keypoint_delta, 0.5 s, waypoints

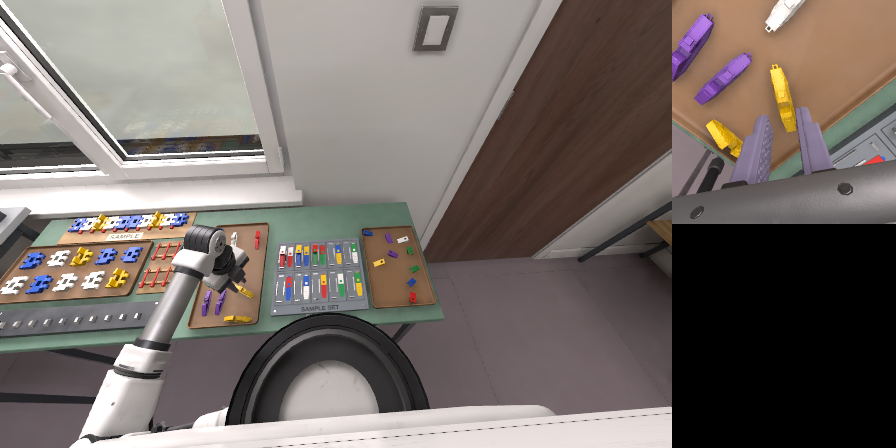R -283 658 285, -1 100 0, 46 1 89, 23. Base. Camera 720, 0 79 61, 100 0 0

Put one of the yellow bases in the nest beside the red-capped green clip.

R501540499499499500499499500 B500500500
